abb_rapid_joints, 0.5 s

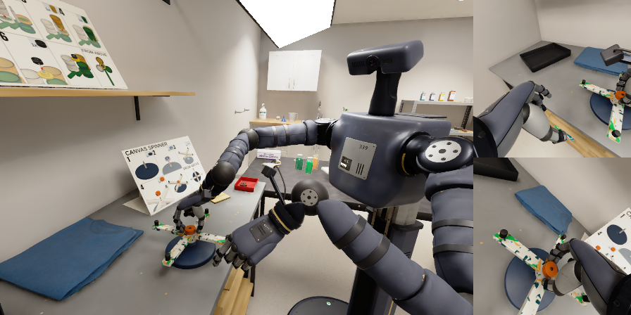R joints 83 17 -94 78 48 -84 94, 653 -78 88, 0 -1 -100, 88 -47 1, 39, tips 15 20 124, 24 73 125, 6 74 125, -10 41 65, -21 40 59. L joints 40 37 -35 117 33 -82 77, 569 141 152, 17 -47 -87, -94 -34 0, 55, tips 15 1 125, 15 -94 125, 6 -44 74, -10 -40 66, -22 -39 60. Torso joints 713. Camera 694 555 512, -28 -92 -28, -96 28 2
T_ROB_R: MoveAbsJ [83.4,16.7,-94.4,77.7,47.6,-84.0,93.9], vmax, fine, tool0;
T_ROB_R: g_MoveTo 39.0;
T_ROB_R: Set_thumb [14.8,19.8,124.3];
T_ROB_R: Set_index [24.0,73.4,125.2];
T_ROB_R: Set_middle [6.3,74.1,125.0];
T_ROB_R: Set_ring [-10.2,40.6,65.1];
T_ROB_R: Set_little [-21.4,39.5,58.8];
T_ROB_L: MoveAbsJ [39.5,37.3,-35.4,117.4,32.7,-82.2,77.3], vmax, fine, tool0;
T_ROB_L: g_MoveTo 54.9;
T_ROB_L: Set_thumb [14.9,0.8,124.5];
T_ROB_L: Set_index [14.7,-94.3,125.5];
T_ROB_L: Set_middle [6.1,-43.8,73.8];
T_ROB_L: Set_ring [-10.1,-39.8,65.9];
T_ROB_L: Set_little [-21.6,-39.2,59.8];
Set_torso [713.4];

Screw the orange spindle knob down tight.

T_ROB_R: MoveAbsJ [85.0,29.6,-96.1,82.2,65.6,-48.9,36.0], vmax, fine, tool0;
T_ROB_R: g_MoveTo 38.9;
T_ROB_R: Set_thumb [15.0,20.3,124.3];
T_ROB_R: Set_index [24.0,73.3,125.2];
T_ROB_R: Set_middle [6.3,74.6,124.9];
T_ROB_R: Set_ring [-10.2,40.1,65.4];
T_ROB_R: Set_little [-20.8,39.6,59.2];
T_ROB_L: MoveAbsJ [39.7,37.3,-35.3,117.4,32.9,-82.4,77.2], vmax, fine, tool0;
T_ROB_L: Set_thumb [15.0,1.1,124.4];
T_ROB_L: Set_index [14.8,-94.5,125.4];
T_ROB_L: Set_middle [6.1,-43.5,73.6];
T_ROB_L: Set_ring [-10.1,-39.9,66.0];
T_ROB_L: Set_little [-21.4,-39.2,59.9];
Set_torso [711.8];
